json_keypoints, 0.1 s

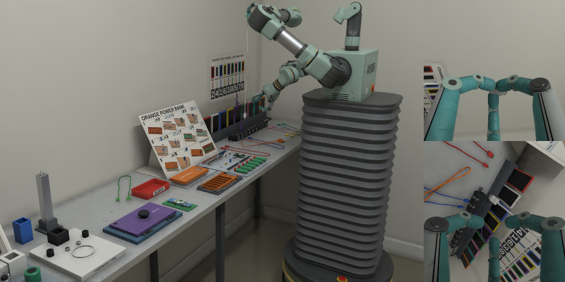R 478 26 238, 74 -1 -68, 68 0 74, 36, tips 0 -26 133, 23 13 133, -23 13 133. L 535 38 689, 100 0 6, -6 50 87, 9, tips 0 11 133, 10 -1 132, -12 -9 133. Base. Camera -462 1926 679, 52 -81 -29, -84 -54 0
{"right": {"points": [389.2, 27.2, 319.2, 458.6, 26.3, 217.3, 496.7, 26.5, 258.9], "thumb": [0.0, -26.2, 132.7], "index": [22.8, 13.3, 132.8], "middle": [-22.6, 12.8, 132.9]}, "left": {"points": [415.4, 38.0, 681.2, 534.3, 45.5, 701.3, 536.0, 31.4, 676.6], "thumb": [0.0, 11.3, 132.6], "index": [10.0, -1.3, 131.7], "middle": [-12.5, -9.0, 133.2]}, "base": [0.0, 0.0, 0.000]}

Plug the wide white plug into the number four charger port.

{"right": {"points": [388.9, 28.0, 320.1, 457.3, 27.8, 217.5, 495.9, 27.9, 258.9], "thumb": [0.0, -26.5, 132.7], "index": [22.9, 13.4, 132.7], "middle": [-22.7, 12.8, 132.9]}, "left": {"points": [419.8, 32.1, 687.4, 538.9, 37.1, 704.0, 540.1, 27.2, 686.6], "thumb": [0.0, 4.2, 127.6], "index": [-0.5, 0.2, 125.1], "middle": [0.2, 0.5, 124.6]}}
